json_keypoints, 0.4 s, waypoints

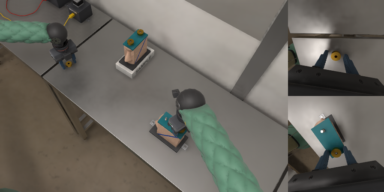R 703 -213 992, 0 -1 -100, 96 -27 0, 45. L 676 417 876, 0 0 -100, 98 -20 0, 49. Camera 331 -326 1879, 38 30 -87, 64 -77 2
{"right": {"points": [703.2, -212.7, 1112.3, 671.7, -204.5, 992.3, 734.5, -222.4, 992.4]}, "left": {"points": [675.5, 416.3, 996.2, 709.6, 409.6, 876.3, 642.0, 423.7, 876.2]}}

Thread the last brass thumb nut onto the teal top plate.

{"right": {"points": [703.0, -212.9, 1112.2, 669.4, -204.0, 992.2, 736.3, -223.3, 992.3]}, "left": {"points": [675.9, 416.6, 996.3, 690.5, 413.9, 876.3, 662.0, 419.8, 876.2]}}
